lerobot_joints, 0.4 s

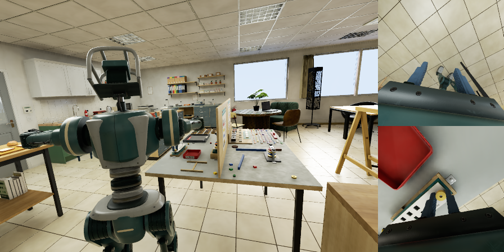R joints 81 34 -89 70 -95 83 -2, 569 -224 56, 0 0 -100, -61 79 0, 24. L joints 78 70 -81 91 -94 87 -137, 462 422 92, 1 0 -100, 37 -93 0, 64. Torso joints 413. Base. Camera -756 -222 492, 98 -10 -19, -11 -99 -7
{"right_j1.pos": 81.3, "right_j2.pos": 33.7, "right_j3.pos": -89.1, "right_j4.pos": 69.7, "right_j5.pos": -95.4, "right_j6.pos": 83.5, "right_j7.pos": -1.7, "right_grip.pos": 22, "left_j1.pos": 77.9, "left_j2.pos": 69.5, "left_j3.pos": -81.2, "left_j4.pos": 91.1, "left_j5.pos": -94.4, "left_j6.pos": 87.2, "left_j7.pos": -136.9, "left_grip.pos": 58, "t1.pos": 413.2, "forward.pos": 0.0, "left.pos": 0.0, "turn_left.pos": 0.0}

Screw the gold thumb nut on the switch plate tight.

{"right_j1.pos": 80.5, "right_j2.pos": 33.9, "right_j3.pos": -87.8, "right_j4.pos": 70.1, "right_j5.pos": -96.6, "right_j6.pos": 84.1, "right_j7.pos": 47.8, "right_grip.pos": 13, "left_j1.pos": 78.0, "left_j2.pos": 69.6, "left_j3.pos": -81.2, "left_j4.pos": 91.1, "left_j5.pos": -94.4, "left_j6.pos": 87.3, "left_j7.pos": -136.9, "left_grip.pos": 58, "t1.pos": 413.0, "forward.pos": -0.2, "left.pos": 0.1, "turn_left.pos": 0.0}
